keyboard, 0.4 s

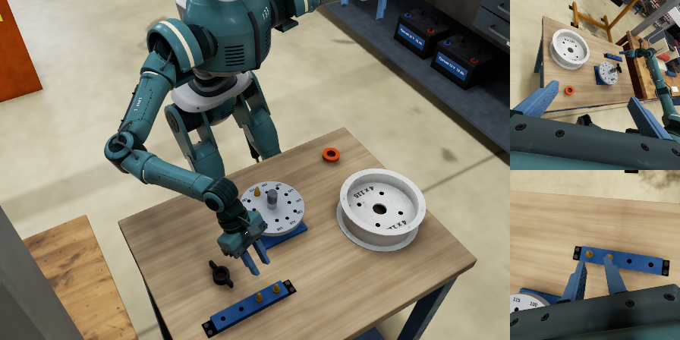R 13 1010 604, 41 85 -33, -63 0 -78, 28. L 298 709 1233, -16 59 -79, -89 -43 -14, 110. Base. Camera 1137, 0 75 67, 100 0 0

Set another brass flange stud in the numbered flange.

R> f38 s26 e2
